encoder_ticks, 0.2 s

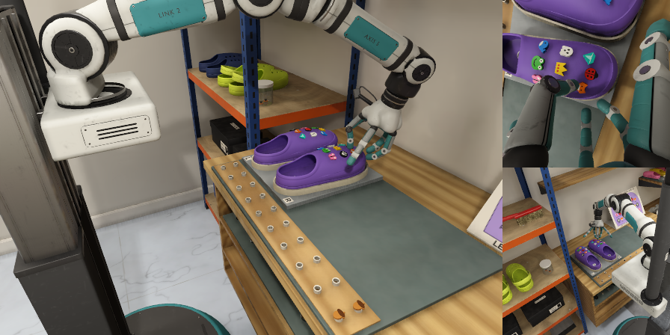R joints 15 71 50 14 76 20, 696 -111 107, -22 29 -93, 72 -59 -36, 41, tips 0 -32 148, 111 -36 131, 16 22 146, -16 21 147, -113 -36 129. Torso joints 823. Base. Camera 84 -767 541, 34 80 -49, 91 -41 -5
2219,2854,2621,2202,2917,2273,41,0,-32,148,111,-36,131,16,22,146,-16,21,147,-113,-36,129,823,0,0,2048

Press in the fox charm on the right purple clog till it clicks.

2230,2767,2707,2182,2891,2267,64,0,-44,147,113,-37,129,22,31,146,-23,30,147,-113,-36,129,823,0,0,2048
